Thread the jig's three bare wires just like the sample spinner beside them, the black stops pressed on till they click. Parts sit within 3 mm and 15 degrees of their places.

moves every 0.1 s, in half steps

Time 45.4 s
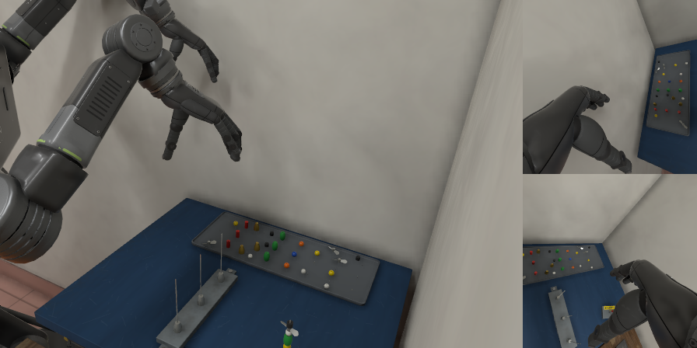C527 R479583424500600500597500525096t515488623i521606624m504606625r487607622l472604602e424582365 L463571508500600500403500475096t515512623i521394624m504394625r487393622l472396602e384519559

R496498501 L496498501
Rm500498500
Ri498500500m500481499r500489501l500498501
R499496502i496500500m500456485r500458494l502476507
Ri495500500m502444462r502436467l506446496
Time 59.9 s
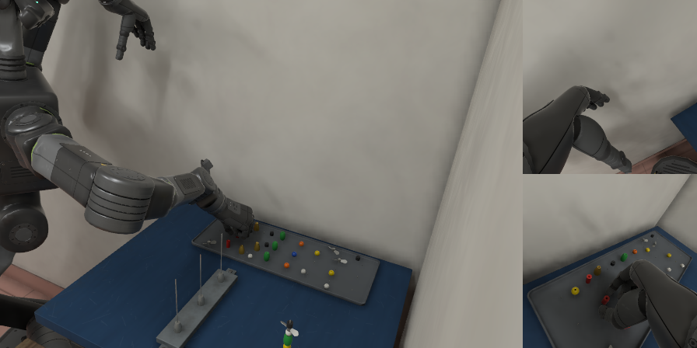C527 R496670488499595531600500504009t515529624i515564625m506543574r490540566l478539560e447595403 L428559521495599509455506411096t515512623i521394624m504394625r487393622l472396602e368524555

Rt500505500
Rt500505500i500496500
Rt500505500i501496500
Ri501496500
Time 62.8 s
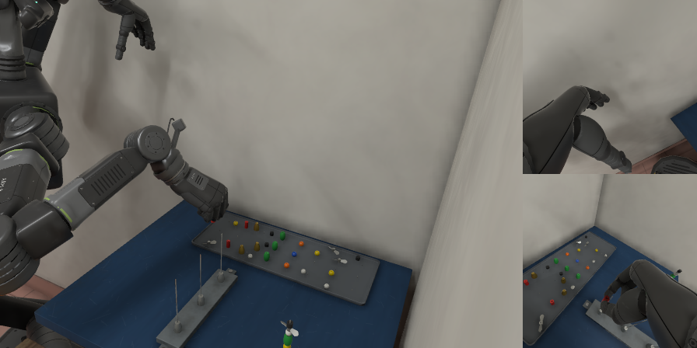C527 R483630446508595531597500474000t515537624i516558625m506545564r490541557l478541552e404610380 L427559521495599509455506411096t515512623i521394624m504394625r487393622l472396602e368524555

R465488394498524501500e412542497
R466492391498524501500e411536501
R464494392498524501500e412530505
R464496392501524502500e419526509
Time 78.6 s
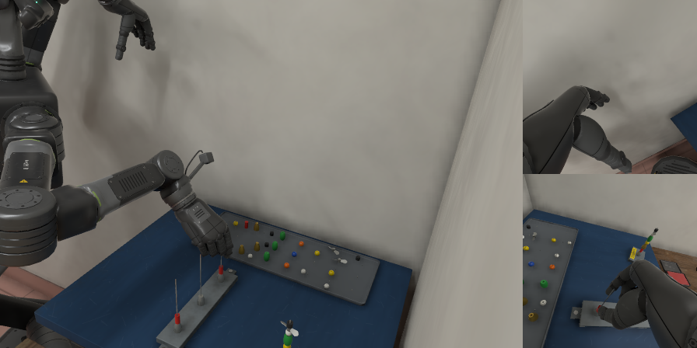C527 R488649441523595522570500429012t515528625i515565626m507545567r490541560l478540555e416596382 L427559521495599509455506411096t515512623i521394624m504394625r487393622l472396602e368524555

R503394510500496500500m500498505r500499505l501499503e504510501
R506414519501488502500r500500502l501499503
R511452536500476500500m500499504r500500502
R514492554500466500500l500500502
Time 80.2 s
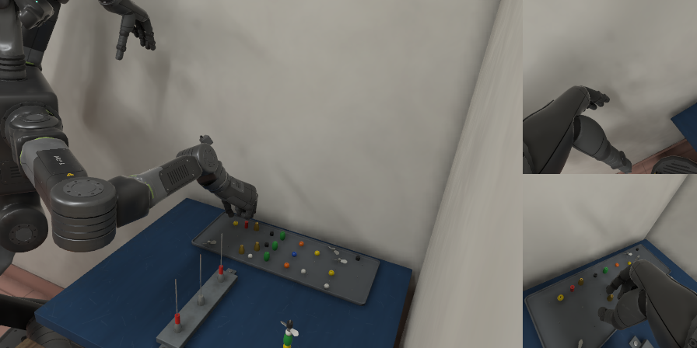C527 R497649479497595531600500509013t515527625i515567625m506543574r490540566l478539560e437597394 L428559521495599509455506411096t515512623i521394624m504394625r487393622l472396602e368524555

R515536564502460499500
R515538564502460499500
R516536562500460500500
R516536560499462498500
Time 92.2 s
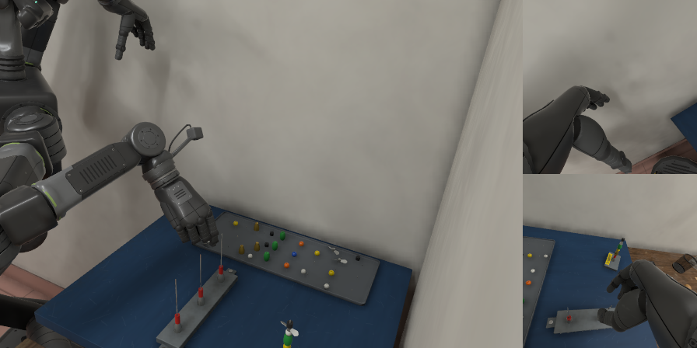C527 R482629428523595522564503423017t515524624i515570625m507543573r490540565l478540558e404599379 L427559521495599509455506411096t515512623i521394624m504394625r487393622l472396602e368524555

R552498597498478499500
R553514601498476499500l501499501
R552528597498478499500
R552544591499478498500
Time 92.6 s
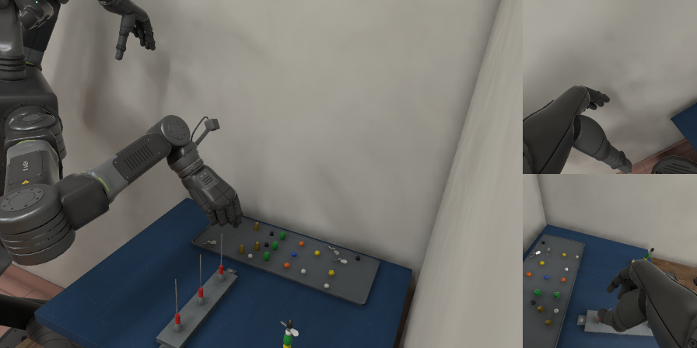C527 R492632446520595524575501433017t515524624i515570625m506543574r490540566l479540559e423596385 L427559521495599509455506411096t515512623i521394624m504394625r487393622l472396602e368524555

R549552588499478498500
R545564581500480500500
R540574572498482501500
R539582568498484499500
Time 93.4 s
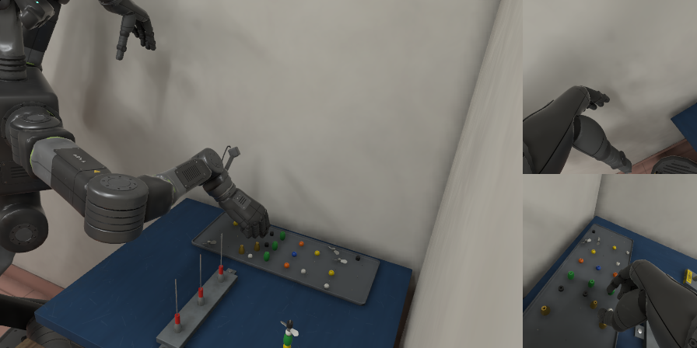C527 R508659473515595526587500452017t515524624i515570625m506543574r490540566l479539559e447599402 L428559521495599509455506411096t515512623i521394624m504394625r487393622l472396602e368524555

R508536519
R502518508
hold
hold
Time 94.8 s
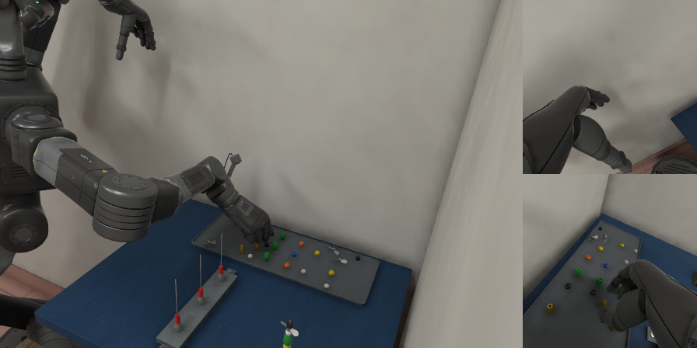C527 R509664475514595527589500454017t515525624i515570625m506543574r490540566l479539559e449600404 L428559521495599509455506411096t515512623i521394624m504394625r487393622l472396602e368524555

R501520498t501508499i501493499m500500498r500500498l500500499
R500528500t500501500i500499500m500501500r500499500l500500501
R498528501t500498500r500500501l500500501
R499520502r500500501
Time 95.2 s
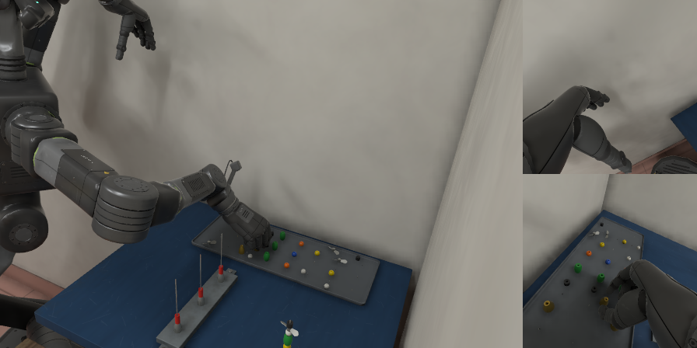C527 R509669475514595528589500454012t515528624i516567625m506544574r490540566l478539560e449601404 L428559521495599509455506411096t515512623i521394624m504394625r487393622l472396602e368524555

Rm500500501
Ri500499500
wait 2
Rt500505500i500495500
hold
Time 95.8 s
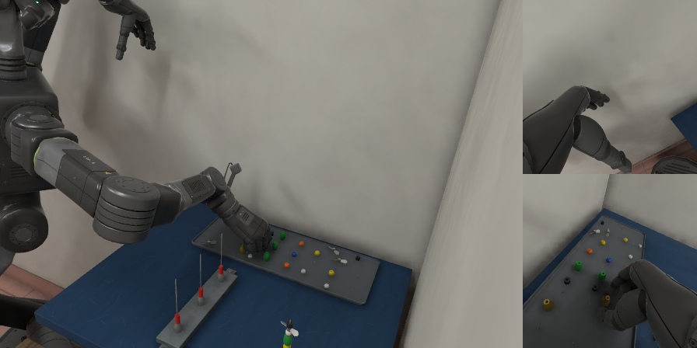C527 R509670475514595528589500454013t515527624i515567625m506543574r490540566l478539560e449601405 L428559521495599509455506411096t515512623i521394624m504394625r487393622l472396602e368524555

Ri500495500
Rt500504500i500495500
Rt500504500i500495500
Ri501495500
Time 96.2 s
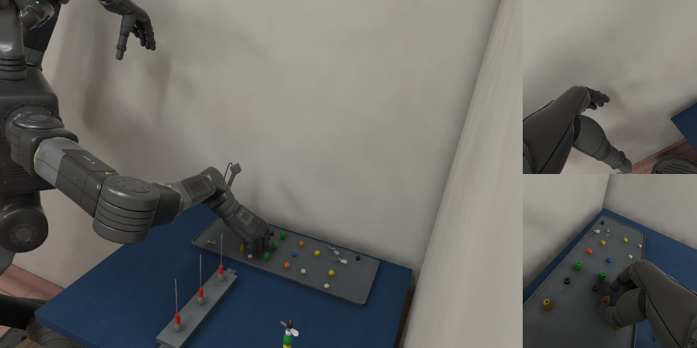C527 R509670475514595528589500454004t515533624i516560626m506544574r490540566l478539560e449601405 L428559521495599509455506411096t515512623i521394624m504394625r487393622l472396602e368524555

Rt500504500i501494500
Rt500502499i500497499
Rt501506498i501493497m500500497r500500498l501500498
Rt501507498i501493497r500500497
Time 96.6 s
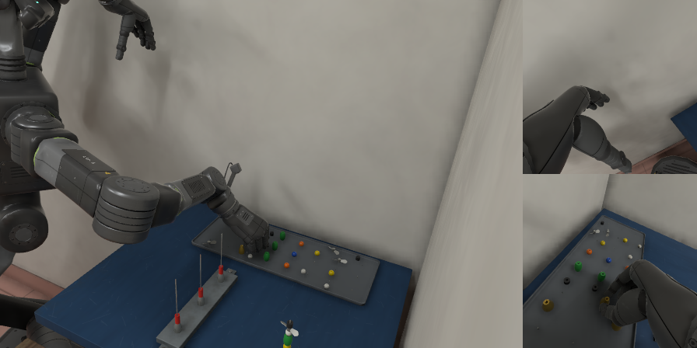C527 R509670475514595528589500454002t515533624i516558626m506544574r490540566l478539560e449601404 L428559521495599509455506411096t515512623i521394624m504394625r487393622l472396602e368524555

Rt500508498i501492498m500500497r500500497l501500497
Ri501493498m500500497r500500497
Rm500500497r500500497l500500498
Rt501508498m500500497r500500497l500500498
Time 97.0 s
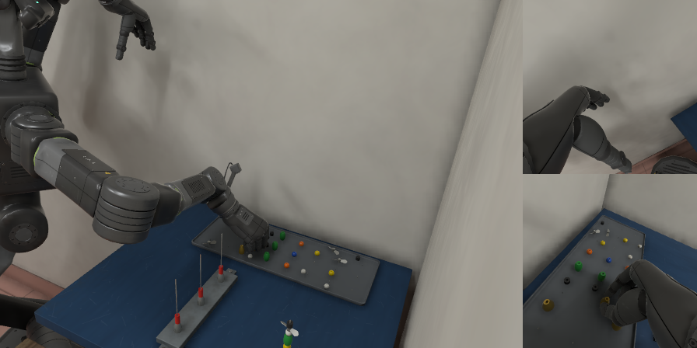C527 R509670475514595528589500454001t515534624i516558626m506544570r490540563l479539557e449601404 L428559521495599509455506411096t515512623i521394624m504394625r487393622l472396602e368524555

R498494501
R498486501m500500497r500501497l501501498
R497474497
R493460492
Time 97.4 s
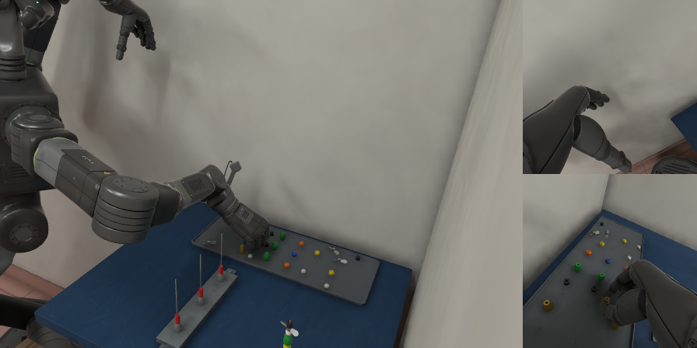C527 R509669475514595528589500454001t515534624i516558626m506544567r490540560l479540554e448601404 L428559521495599509455506411096t515512623i521394624m504394625r487393622l472396602e368524555

R485444477500502500500m500501498r500501498l500501498
R476426461500504500500
R468414449500504500500
R464408442500504500500
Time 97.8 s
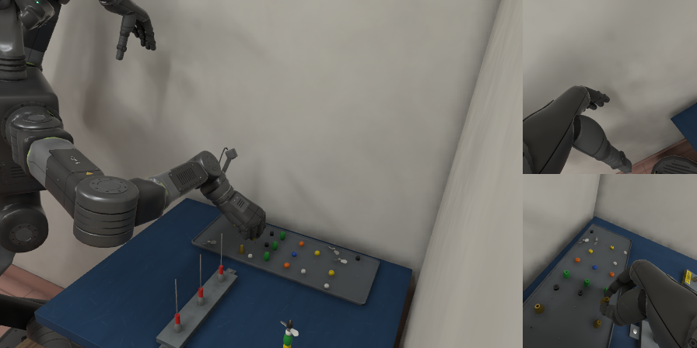C527 R506658469515595527588500452002t515534624i516558626m506545565r490541558l479541552e441598397 L428559521495599509455506411096t515512623i521394624m504394625r487393622l472396602e368524555

R464410440500506500500
R464410440500506500500
R462416436498506501500
R458422429498506501500
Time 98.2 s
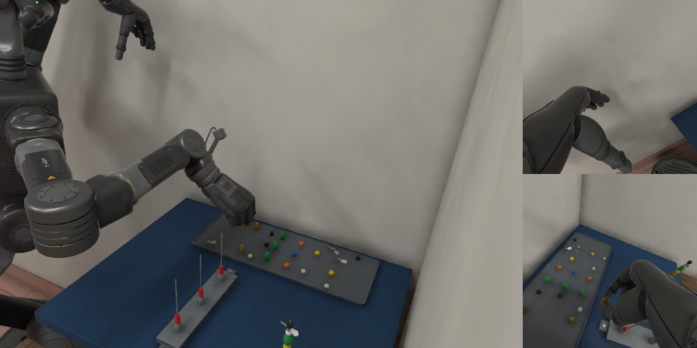C527 R499640457516595527586500449002t515534624i516558626m506545565r490541557l479541552e428596388 L428559521495599509455506411096t515512623i521394624m504394625r487393622l472396602e368524555

R454436422500506500500e413510461
R450452415500506500500e404520464
R446468409501508502500
R443484406499508502500
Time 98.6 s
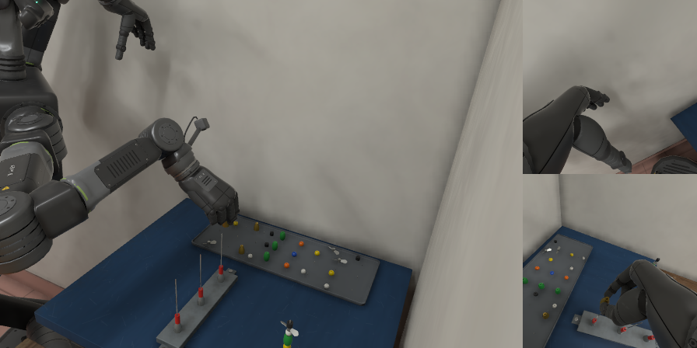C527 R490629441518595526584499446002t515534624i516558626m506545565r490541557l479541552e410599380 L427559521495599509455506411096t515512623i521394624m504394625r487393622l472396602e368524555

R445494404498508501500
R445500404500508500500e378522490
R445498404500510500500e383524499
R445498404501510502500e385526505
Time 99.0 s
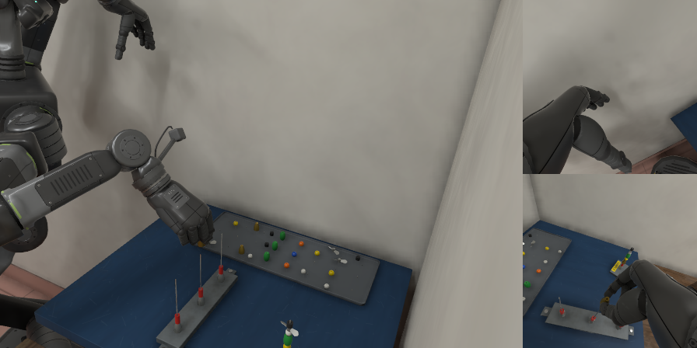C527 R477628419519595525580500440002t515534624i516558626m506545565r490541557l479541552e386603378 L427558521495599509455506411096t515512623i521394624m504394625r487393622l472396602e368524555

R449502413498508501500
R457510425498506501500
R471518450498504501500
R484524475
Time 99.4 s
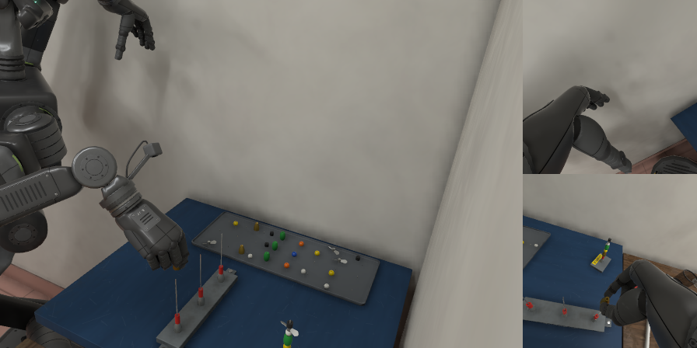C527 R469630404520595524577500437002t515534624i516558626m506545565r490541557l479541552e369605380 L427559521495599509455506411096t515512623i521394624m504394625r487393622l472396602e368524555

R496522493
Re497512503
hold
hold
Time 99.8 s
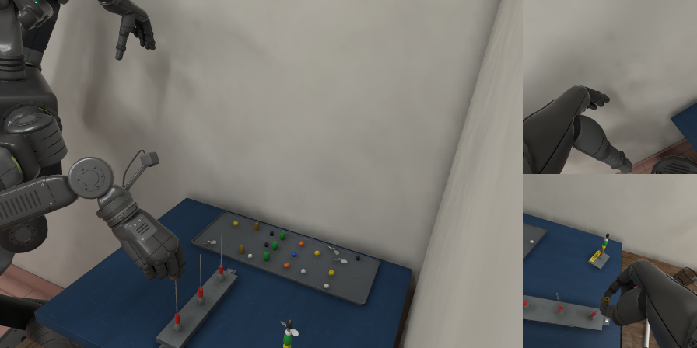C527 R468633403520595523577500436002t515534624i516558626m506545565r490541557l479541552e368607381 L427559521495599509455506411096t515512623i521394624m504394625r487393622l472396602e368524555

hold
hold
R501498504
R504498505
hold
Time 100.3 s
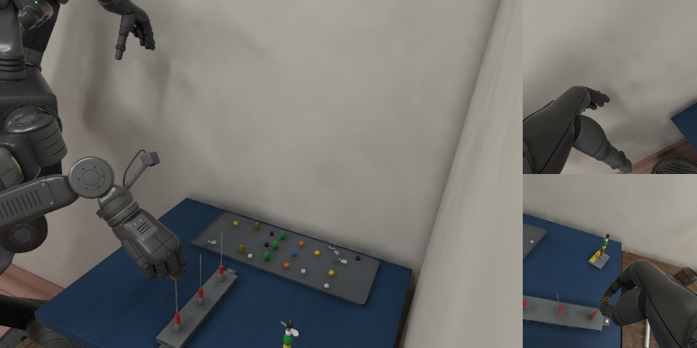C527 R468633403520595523577500436002t515534624i516558626m506545565r490541557l479541552e368607381 L427559521495599509455506411096t515512623i521394624m504394625r487393622l472396602e368524555

hold
Rt502508498r499501500
hold
hold
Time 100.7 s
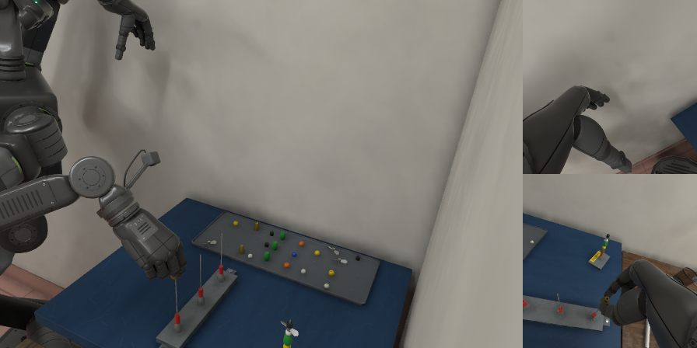C527 R468633403520595523577500436002t516534624i516558626m506545565r490542557l479541552e368607381 L427559521495599509455506411096t515512623i521394624m504394625r487393622l472396602e368524555

R502500501
R504502501
R504502501
R502504501
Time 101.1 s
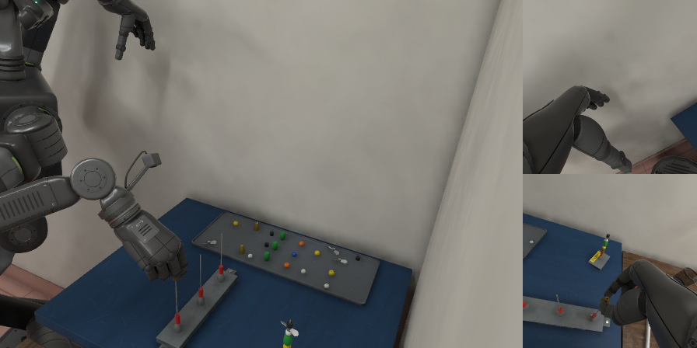C527 R469633403520595523577500436002t516534624i516558626m506545565r490542557l479541552e368607381 L427559521495599509455506411096t515512623i521394624m504394625r487393622l472396602e368524555

R501506502
R501510502
R501514504
R501518504
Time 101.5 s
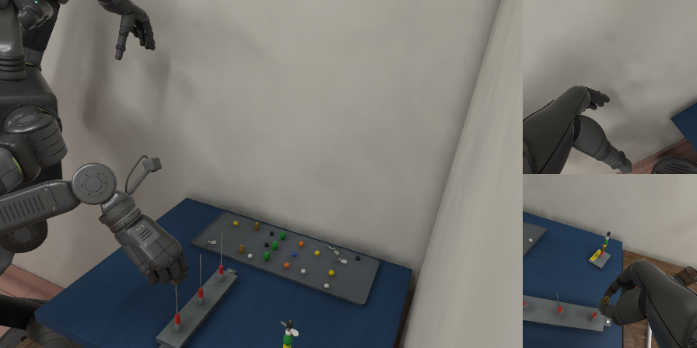C527 R469636403520595523577500436002t516534624i516557625m506545565r490542557l479541552e368607381 L427559521495599509455506411096t515512623i521394624m504394625r487393622l472396602e368524555

R501530504
R501542502
R501562502e490524507
R501574502e488530508
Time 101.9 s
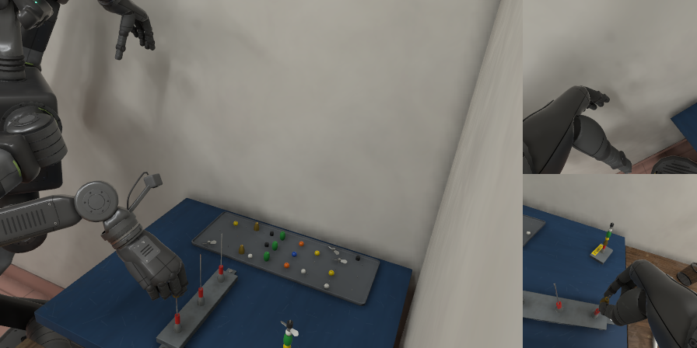C527 R469644403520595523577500437002t516534625i516557625m506545565r490542557l479541552e366609382 L427559521495599509455506411096t515512623i521394624m504394625r487393622l472396602e368524555

R501568504
R501554504
R501536504500500500500
R501522502e496494499
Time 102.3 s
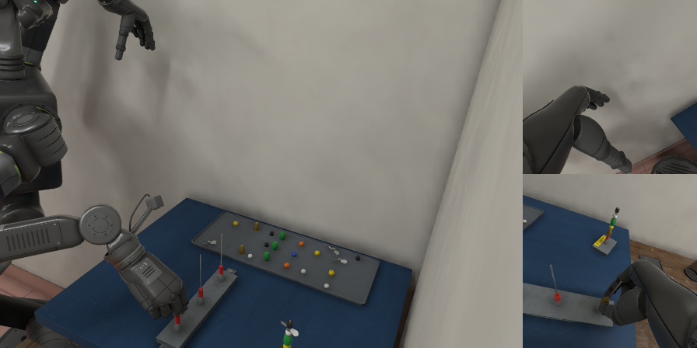C527 R469656403520595524577500436002t516534625i516557625m506545565r490542557l479541552e365613382 L427559521495599509455506411096t515512623i521394624m504394625r487393622l472396602e368524555

R501510502
hold
hold
hold
R501496504t500504499i500497499
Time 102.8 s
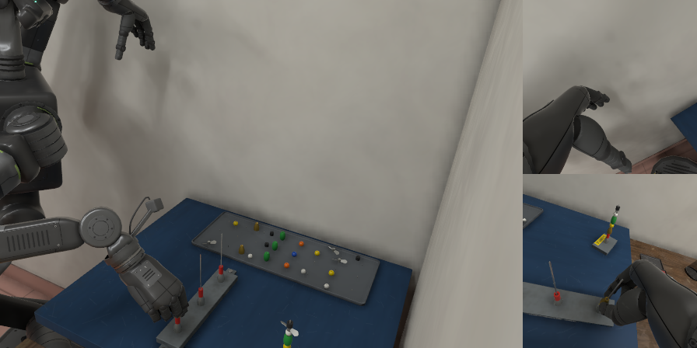C527 R469657403520595524577500436002t516534625i516557625m506545565r490542557l479541552e365612382 L427559521495599509455506411096t515512623i521394624m504394625r487393622l472396602e368524555

Rt499500500i500499500
R501494504t500499500i500501500
R501492502t500498500i500502500
R501480502t501498500i500503500
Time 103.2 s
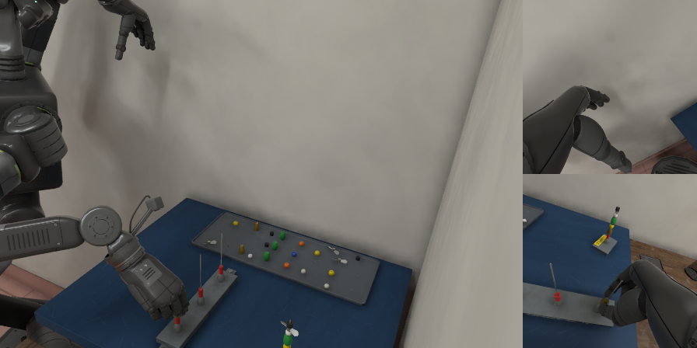C527 R469656403520595524577500436004t516533625i516558625m506545565r490542557l479541552e365611382 L427559521495599509455506411096t515512623i521394624m504394625r487393622l472396602e368524555

R501466502t501497500i500503500
R501446504t500492500i499509500m500499503r500500502l500499502e505482496
R501426504t499493500i499509500m500499505l501497503e507482496
R501404504m500501504r500498506l501498505e513476494
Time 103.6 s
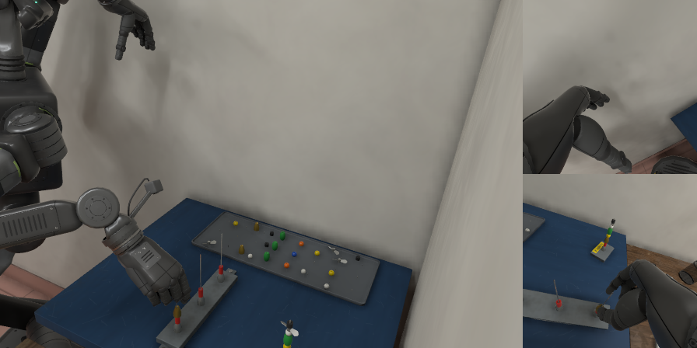C527 R469645403520595524577500436015t516525625i515567625m506544569r490542559l479539554e366608382 L427559521495599509455506411096t515512623i521394624m504394625r487393622l472396602e368524555

R502392506m500499505r500500504l500499504e519472492
R509410524500496500500m500499504r500500504l500500503
R520440548500490500500m500499504r500500502l500500502
R535470577500482500500r500499503
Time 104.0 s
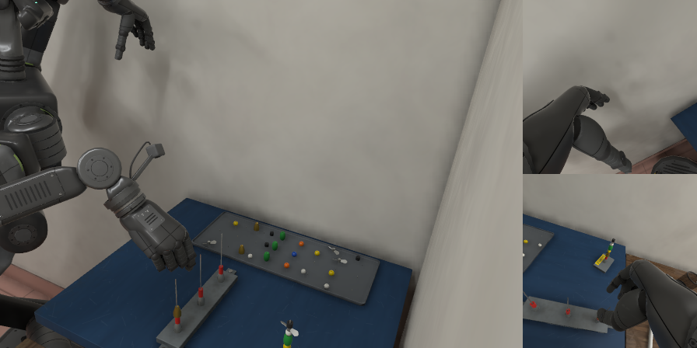C527 R471630408519595524580500439017t515524625i515569626m506543573r490541564l478539558e371603380 L427559521495599509455506411096t515512623i521394624m504394625r487393622l472396602e368524555

R544488600501478502500r500500502l501500501e585486485
R548496613500476500500m500500501r500500501e599492490
R548498615500476500500r500500501e605488496
R548498613500476500500l500500501e607490502
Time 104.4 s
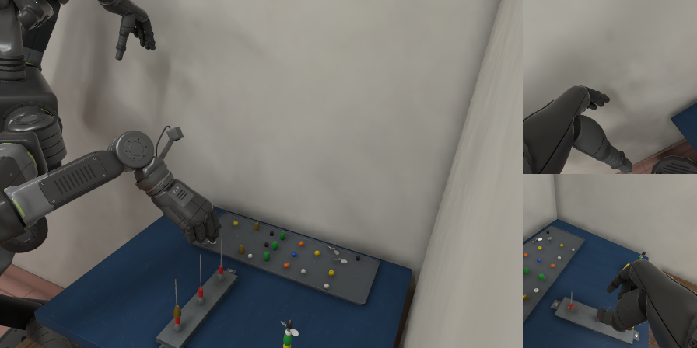C527 R480629429514595527588500453017t515524625i515569626m506543574r490541566l479539559e390600378 L428559521495599509455506411096t515512623i521394624m504394625r487393622l472396602e368524555

R548500615500476500500
R547512611500476500500
R544530606500476500500
R543544604502476499500
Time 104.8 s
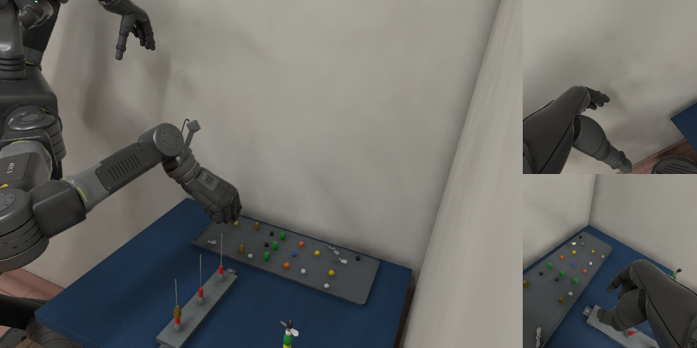C527 R489633450509595529595500468017t515524625i515569626m506543574r490541566l479539560e412597381 L427559521495599509455506411096t515512623i521394624m504394625r487393622l472396602e368524555

R542550600502478499500
R542556600500480500500
R541560598499480498500
R541560598499478498500
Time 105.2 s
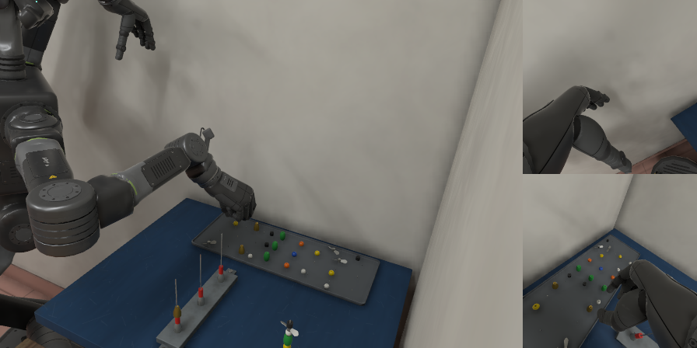C527 R496642467505595530598501480017t515524625i515569626m506543574r490541566l479539560e430596389 L428559521495599509455506411096t515512623i521394624m504394625r487393622l472396602e368524555

R541560598502478499500
R539558599502478499500
R539558597500480500500
R536552587499482498500
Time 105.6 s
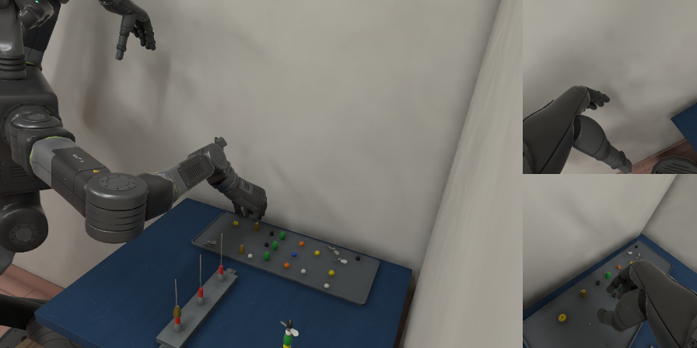C527 R505656489500595531600501497017t515524625i515569626m506543574r490541566l479539560e446598401 L428559521495599509455506411096t515512623i521394624m504394625r487393622l472396602e368524555

R533548576499484498500e552512558
R524538553501488498500e536506544
R514530533
R504516513
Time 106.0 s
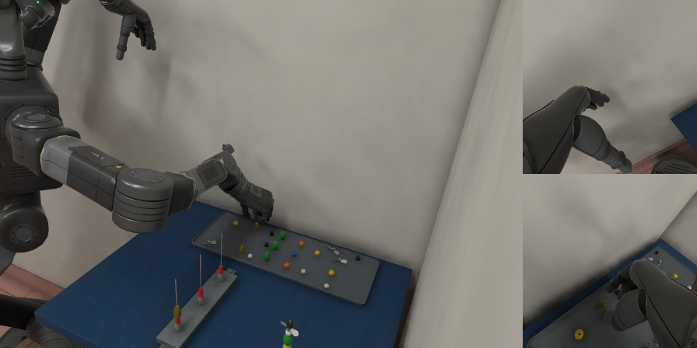C527 R509664498498595531600501504017t515524625i515569626m506543574r490541566l479539560e454600411 L428559522495599509455506411096t515512623i521394624m504394625r487393622l472396602e368524555

hold
R500498500500500500500
hold
hold
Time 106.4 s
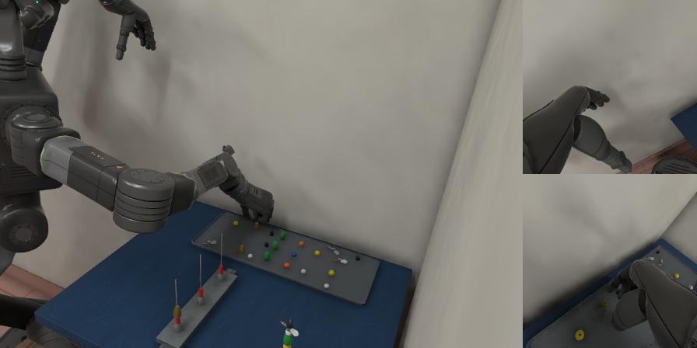C527 R509664498498595531600501504017t515524625i515569626m506543574r490541566l479539560e455601412 L428559521495599509455506411096t515512623i521394624m504394625r487393622l472396602e368524555

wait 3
R496496499
R495496497
hold
R498498501
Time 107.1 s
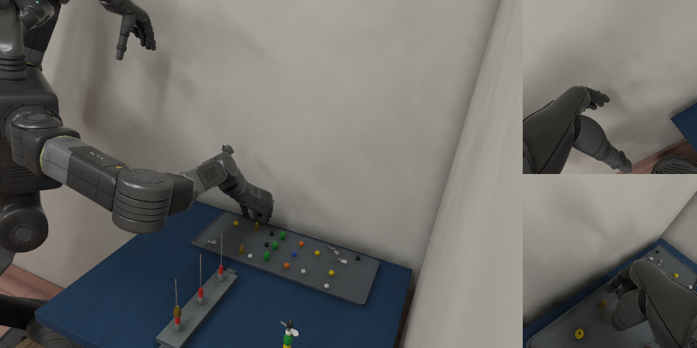C527 R509664498498595531600501504017t515524625i515569626m506543574r490541566l479539560e454601411 L428559521495599509455506411096t515512623i521394624m504394625r487393622l472396602e368524555

hold
hold
R501502502t500504499i500497499
R502510501499498498500t500509498i501492498m500500498r500500498l500501498
R501522502t500503499i500498499m500501500r500500499l500500499
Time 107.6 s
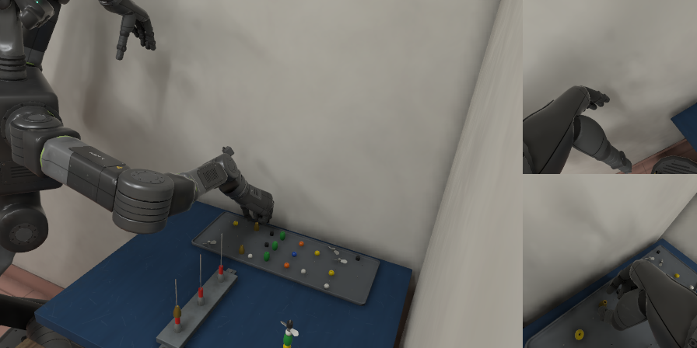C527 R509665498499595531600500504010t516529624i516565624m506543573r490541565l478539559e455601411 L428559521495599509455506411096t515512623i521394624m504394625r487393622l472396602e368524555

R498530501t500505499i500496499m500500499r500500499
R498526501t500506499i500494499m500500497r500500497l501500497
R498518501t500508498i501492498l501501497
R499508502t499495501i499504501m500500502r500500501l501500501
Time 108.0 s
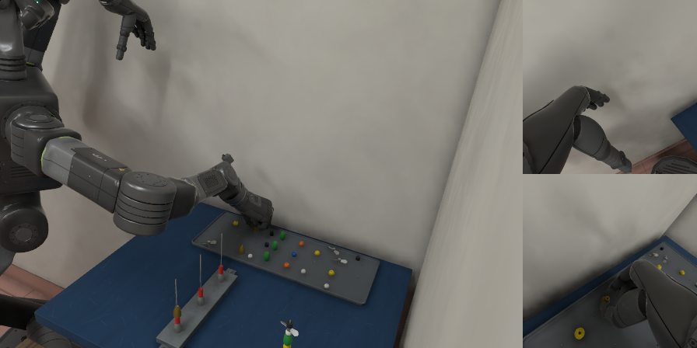C527 R509670498499595531600500505001t516535622i516560623m507543570r490541563l479540556e455603412 L428559521495599509455506411096t515512623i521394624m504394625r487393622l472396602e368524555

Rm500500502r500500502l500500502
Rt500491502i499509502m500500502l500499502
Rt500496501i500503501m500500501r500500501l500500501
hold
Rt500507500i500496500r500500501
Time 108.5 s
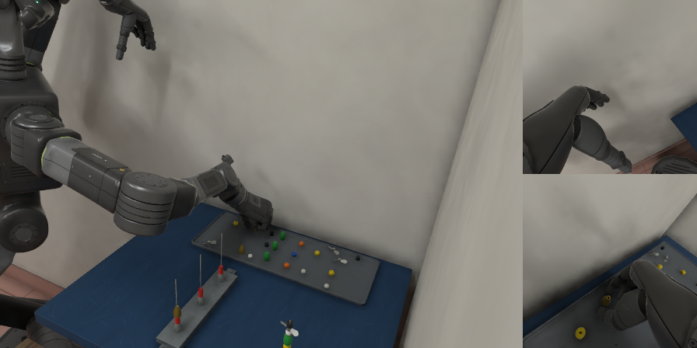C527 R509671498499595531600500505015t515526624i515568625m507543574r490540565l479539559e455603412 L428559521495599509455506411096t515512623i521394624m504394625r487393622l472396602e368524555

Rt500507500i500495500
Ri500495500
Rt500505500i500495500
Rt500504500i500495500
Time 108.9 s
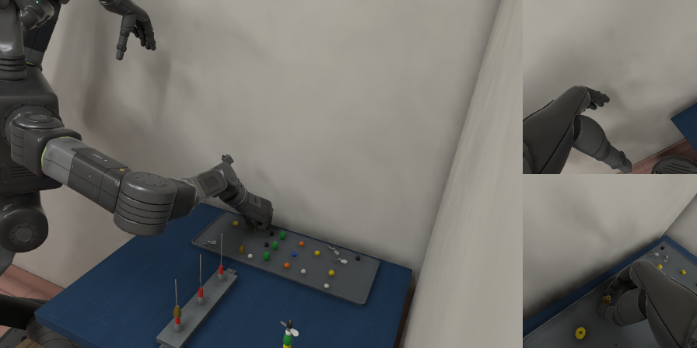C527 R509671498499595531600500505006t515532624i515563626m507543574r490540566l479539559e455603412 L428559521495599509455506411096t515512623i521394624m504394625r487393622l472396602e368524555

Rt500504500i501495500
Rt500501500i500498500
Rt500505498i501495498m500500499r500500499
Rt501508497i501493497m500500497r500500497l501500497
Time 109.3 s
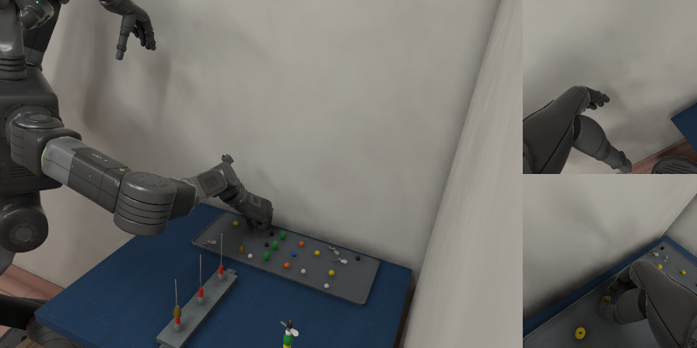C527 R509670498499595531600500505002t515535625i516561626m507543574r490541566l479539559e455603412 L428559521495599509455506411096t515512623i521394624m504394625r487393622l472396602e368524555

hold
Rt501508498i501492498m500500497r500500497
Rm500500497r500500497l500500498
Rm500500497l500500498
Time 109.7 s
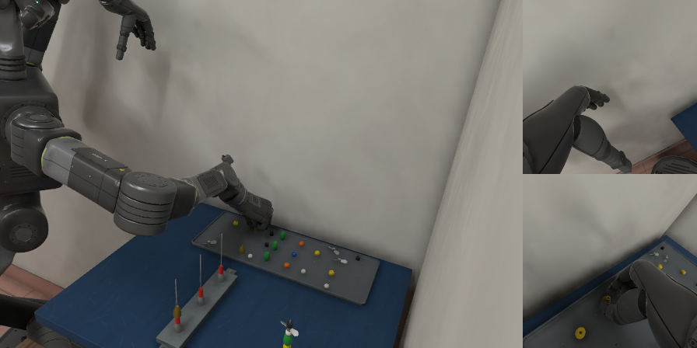C527 R509670498499595531600500505001t515536624i516560625m507544570r490540562l479539556e455603412 L428559521495599509455506411096t515512623i521394624m504394625r487393622l472396602e368524555

Rm500500497r500500497l500501498
R498492501
R498484499m500500497r500501498l500501498
R495470489
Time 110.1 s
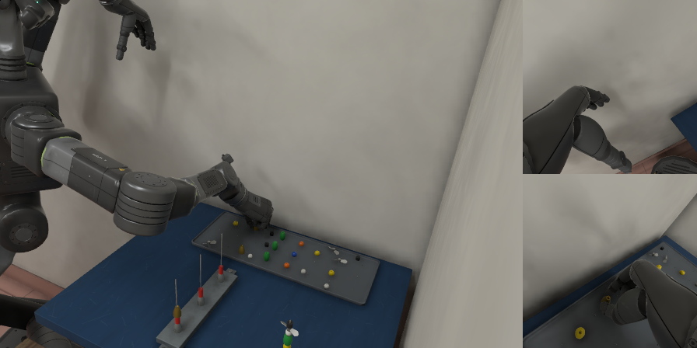C527 R509669498499595531600500505001t515535624i516560625m507544567r490541559l479540554e455603412 L428559521495599509455506411096t515512623i521394624m504394625r487393622l472396602e368524555

R491458476
R483446455500498500500m500501498r500501498l500501499
R471438431500496500500
R465432415500496500500
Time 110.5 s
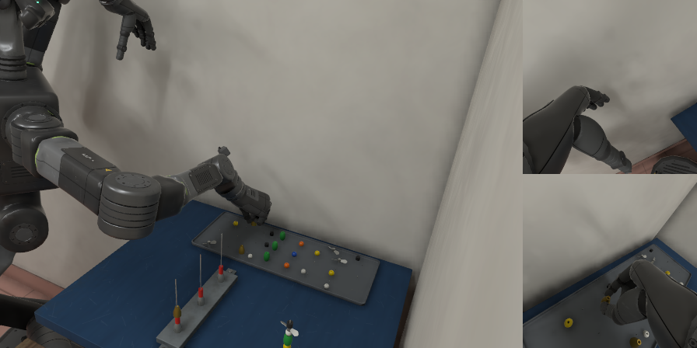C527 R507662492498595531600500505001t515535624i516560625m507544565r490542558l478541552e448599404 L428559522495599509455506411096t515512623i521394624m504394625r487393622l472396602e368524555

R462430407500496500500
R463430409500494500500
R463430409
R465430408499494502500
